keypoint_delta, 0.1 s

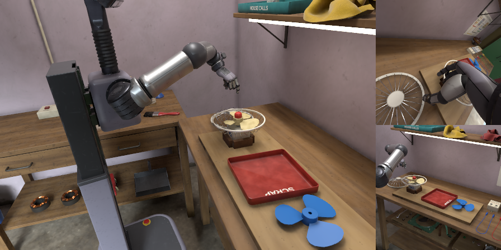R 174 389 1144, 14 97 22, 63 8 -77, 37, tips 13 5 104, 12 73 105, 5 37 62, -9 34 55. Camera 588, -4 44 90, 100 9 0

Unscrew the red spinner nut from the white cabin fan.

R503498449498504490484504470t500499500i500500499m500500499r500500500
